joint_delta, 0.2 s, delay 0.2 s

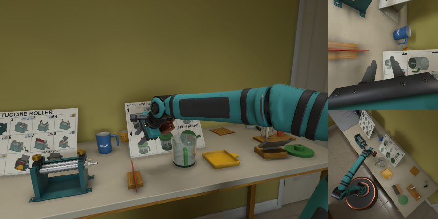R joints -11 -21 119 4 37 95, 588 113 160, 69 18 -70, 72 -1 70, 38. Base. Camera -170 430 472, 84 -49 -23, -51 -86 -3

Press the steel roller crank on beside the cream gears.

R625499483469505335500 B500500500
